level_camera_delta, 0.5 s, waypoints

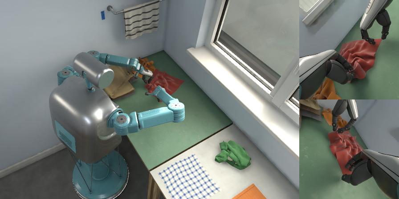R 121 1395 1126, 0 100 0, 33 0 95, 24, tips 15 30 124, 22 68 126, 3 70 126. L 28 1365 1266, 0 100 0, -97 0 -25, 1, tips 16 -38 123, 21 -53 125, 4 -55 124. Base. Camera 2218, 3 78 62, 100 -3 0

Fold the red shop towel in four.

R505489506500507500530t500482500i499513499m502512499 L500500500500500500499t501494498i500504499m500500500 B500500500
